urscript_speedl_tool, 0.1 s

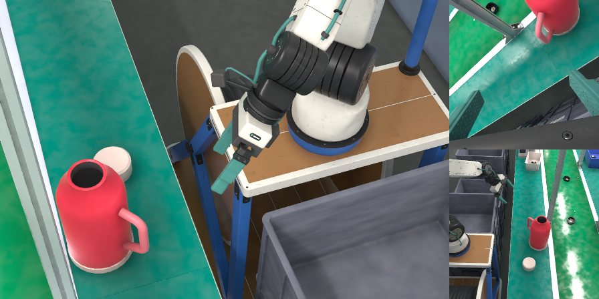R 19 1009 758, -50 82 -28, 3 34 94, 110. Camera 1357, 2 79 62, 100 -2 0

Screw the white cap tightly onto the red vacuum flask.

speedl(in_tool([0.203, 0.116, 0.145, 0.08, -0.10, 1.07]), a=5)
rq_move(0)
